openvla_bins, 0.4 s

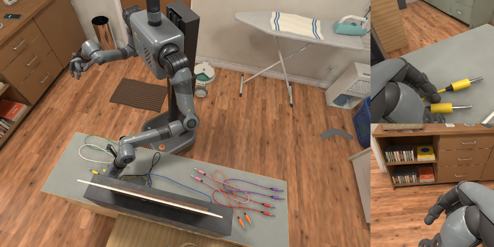R -663 -289 1208, -26 86 43, -79 -44 41, 11, tips 17 27 124, 25 65 125, 6 44 75, -13 40 67. L -417 263 1063, -44 20 87, 40 -83 40, 7, tips 17 -30 124, 25 -62 125, 6 -44 75, -13 -40 67. Base. Camera 1076, 5 -52 -85

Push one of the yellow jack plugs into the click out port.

128 128 128 128 128 128 30 128 128 128 128 128 128 128 128 128 128 128 128 128 129 129 128 128 128 4 128 126 128 128 132 128 128 128 128 128 128 128 128 128 128
